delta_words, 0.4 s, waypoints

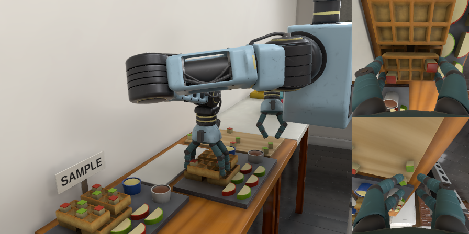R 340 410 1133, -8 93 -37, 98 0 -20, 26, tips 19 -21 131, 19 21 131, -19 21 131, -19 -21 131. L 77 416 900, 0 100 0, 86 0 -51, 102, tips 19 60 132, 19 -59 132, -19 -59 132, -19 60 132. Base. Camera 1331, -1 28 96, 100 4 0

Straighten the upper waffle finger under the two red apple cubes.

R near 1 cw 1 close 1t500501500i500499500m500500500r500500500 L right 0 cw 1 open 3t500502500i500498500m500498500r500502500 B500500500
